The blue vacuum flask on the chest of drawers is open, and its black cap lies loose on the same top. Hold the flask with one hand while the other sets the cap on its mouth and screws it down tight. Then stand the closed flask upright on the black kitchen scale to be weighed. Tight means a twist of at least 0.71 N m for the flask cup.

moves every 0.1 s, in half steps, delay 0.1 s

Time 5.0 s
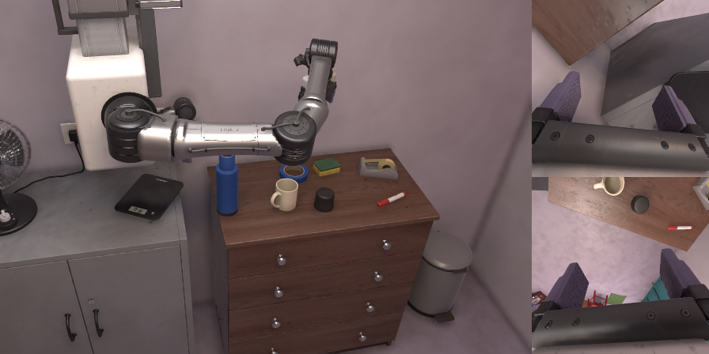C538 R544692583500599514571490570094e523667500 L445778636518598489452499412094e363751612

hold
R500496500 L500496500
R500488500e500488500 L500488500e500488500
R500476500e500476500 L500478500e500474500
R500466500e500466500 L500468500e500464500
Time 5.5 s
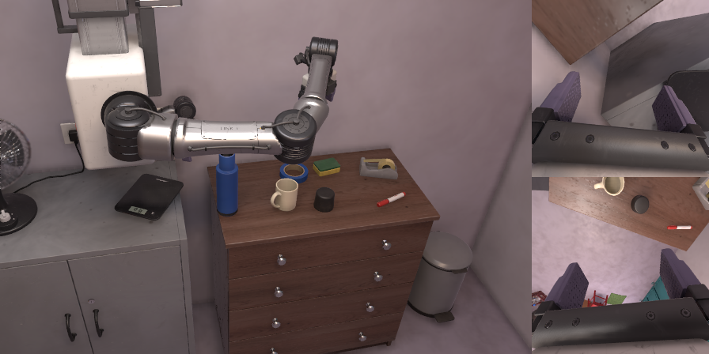C538 R544690583500599514571490570094e523666500 L445776636518598489452499412094e363750612

R500458500e500460500 L500458500e500462500
R500448500e501452502 L500448500e503460501
R500450500e501454502 L500450500e501460502
R500458500e500460500 L500458500e501460502
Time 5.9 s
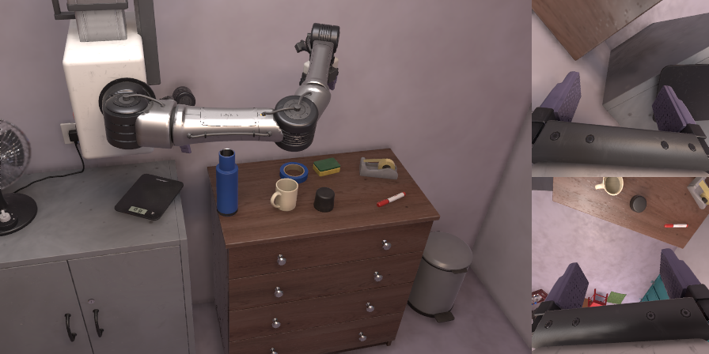C538 R544680583500599514571490570094e523657500 L445766636518598489452499412094e363741612

R500462500e500460500 L500460500e500460500
R500460500e500460500 L500460500e500460500
R500462500e500462500 L500462500e500460500
R500462500e500462500 L500462500e500460500
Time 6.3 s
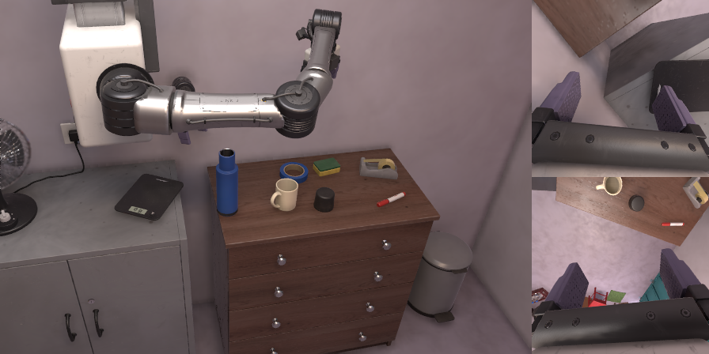C538 R545671583500599514571490570094e523648500 L445757636518598489452499412094e363732612

R500460500e500458500 L500460500e500460500
R501462502e500460500 L500462500e500460500
R500462500e500462500 L500462500e500460500
R500462500e500462500 L500462500e500460500
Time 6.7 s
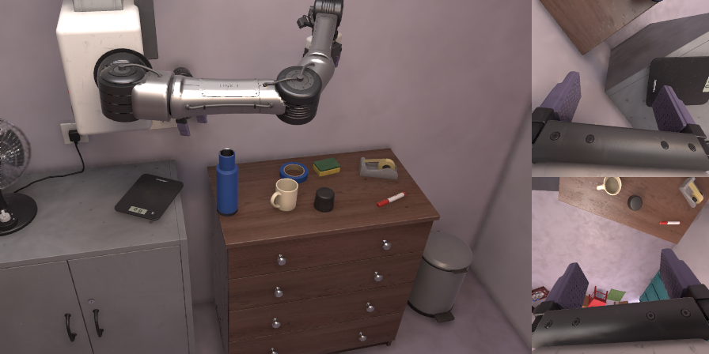C538 R545662583500599514571490570094e523639500 L445748636518598489452499412094e363724612

R500460500e500460500 L500460500e500460500
R500460500e500460500 L500458500e500460500
R500460500e500460500 L500460500e500460500
R500462500e500460500 L500462500e500460500
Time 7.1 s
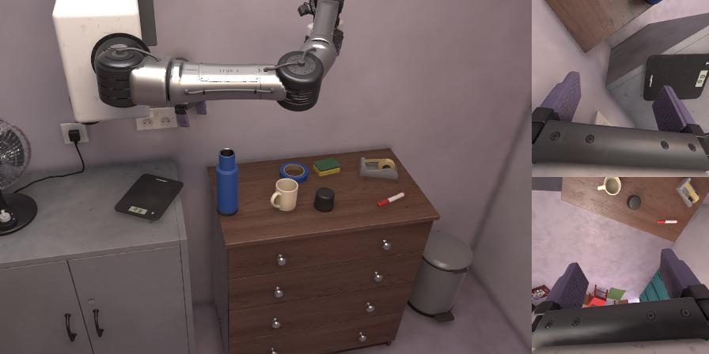C538 R545653583500599514571490570094e523630500 L445739636518598489452499412094e363715612

R500464500e500462500 L500464500e500460500
R500468500e500466500 L500470500e499460498
R500480500e499474498 L500480500e498466497
R500492500
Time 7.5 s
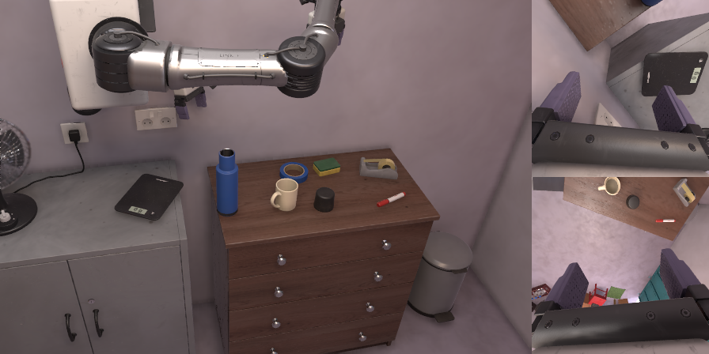C538 R545646583500599514571490570094e523622500 L445732636518598489452499412094e363706612

hold
L500498500
hold
hold
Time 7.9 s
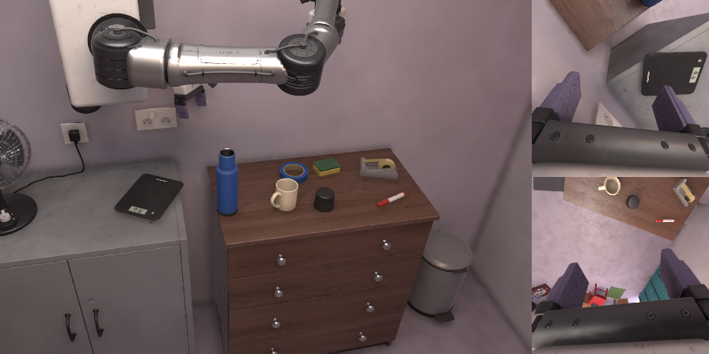C538 R545645583500599514571490570094e523620500 L445731636518598489452499412094e363704612

hold
B502500496
B506500489
B510500481
B514500473
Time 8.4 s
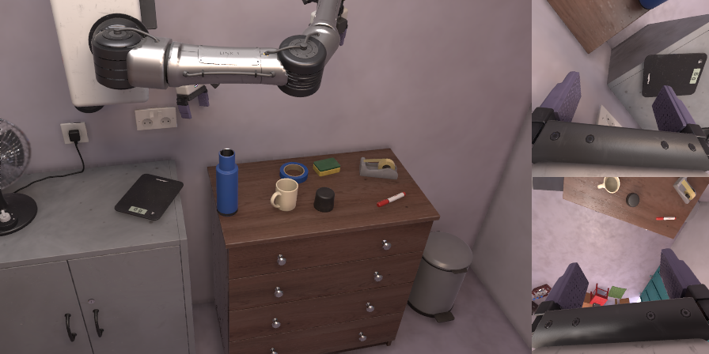C538 R546646581500599514572490569094e523620499 L447731636518598488451499413094e365704613

B519501465
B524502458
B528502451
B531503444
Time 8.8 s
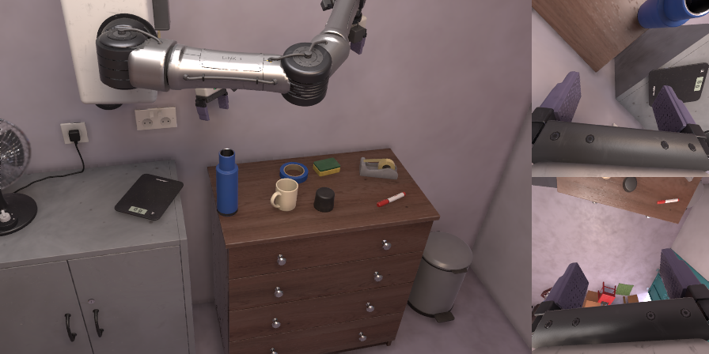C538 R558645566502599514580490559094e525620489 L467731633516598486441499419094e380704619

B535505438
B539508433
B541511429
B543514426
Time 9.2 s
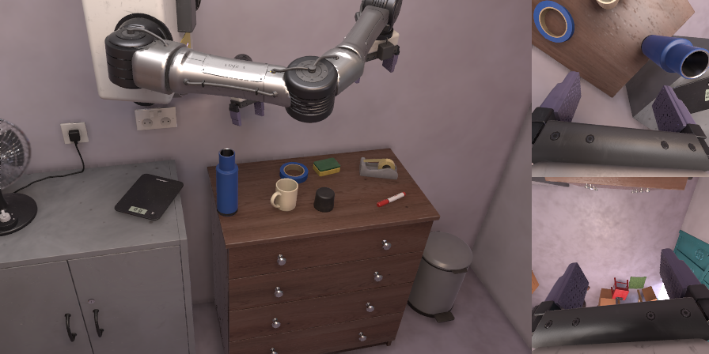C538 R574645542505599514590490543094e527620473 L498731625513598483426499433094e408704627

B545517422
B546520420
B545523419
B544526419
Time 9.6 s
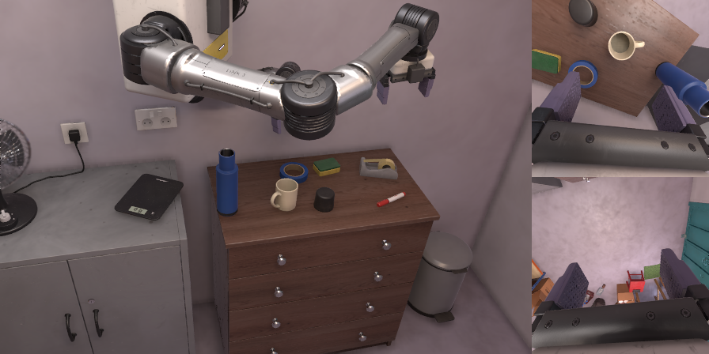C538 R588645513508599512597490520094e525620457 L534731612509598481412499452094e446704635

B541529420
B538531421
B536531423
B532532426
